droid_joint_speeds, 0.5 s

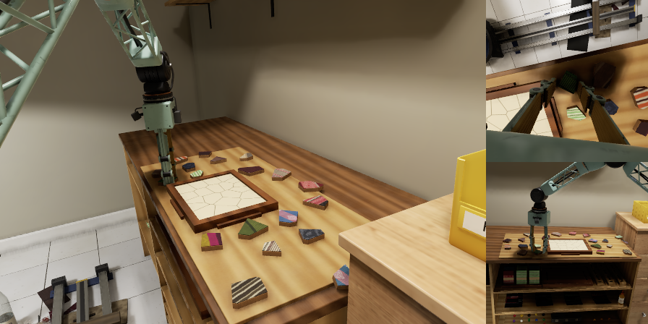R joints -66 53 73 0 54 -94, 421 866 841, 0 0 -100, 34 94 0, 60. Torso joints 35. Base. Camera 229 -177 1230, 38 86 -33, 90 -42 -7

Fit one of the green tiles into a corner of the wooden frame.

[0.00, 0.00, 0.00, 0.00, 0.00, 0.00, 0.79, 0.000, 0.000, 0.000, 0.000]
